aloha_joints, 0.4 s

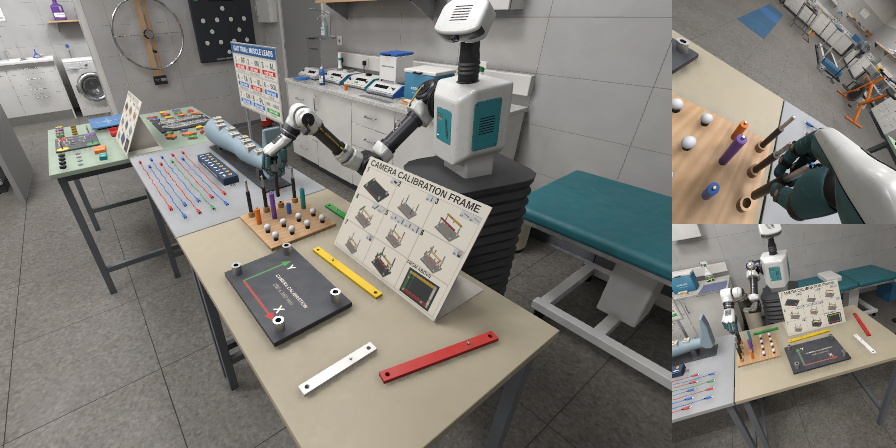R joints 49 -3 94 2 -98 -5, 626 -200 951, 4 1 -100, 99 12 4, 4, tips 17 40 123, 22 60 123, 3 57 120, -10 40 66, -22 39 60. Torso joints 277. Base. Camera 758 1034 1466, -23 -83 -52, -96 29 -4
[0.852, -0.049, 1.634, 0.028, -1.714, -0.081, 0.04, 0.017, 0.040, 0.123, 0.022, 0.060, 0.123, 0.003, 0.057, 0.120, -0.010, 0.040, 0.066, -0.022, 0.039, 0.060, 0.277, 0.000, 0.000, 0.000]

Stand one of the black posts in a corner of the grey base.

[1.081, -0.043, 1.451, 0.211, -1.790, -0.249, 0.00, 0.017, 0.055, 0.118, 0.021, 0.052, 0.121, 0.004, 0.052, 0.117, -0.010, 0.040, 0.066, -0.021, 0.039, 0.060, 0.277, 0.000, 0.000, 0.000]
